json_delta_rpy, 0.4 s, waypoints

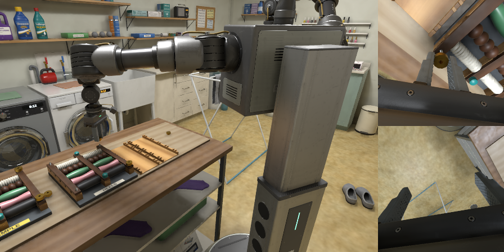R 339 -187 453, 0 0 -100, 0 100 0, 110. L 426 627 107, 0 0 -100, -85 52 0, 23. Base. Camera -610 589 582, 85 -34 -40, -36 -93 1

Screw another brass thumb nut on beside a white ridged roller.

{"right": {"position": {"x": 0.5, "y": -0.2, "z": 0.0}}, "left": {"position": {"x": 0.0, "y": 0.6, "z": -19.4}, "rotation": {"roll": 0.0, "pitch": -0.2, "yaw": -0.8}, "grip": 0.00}}
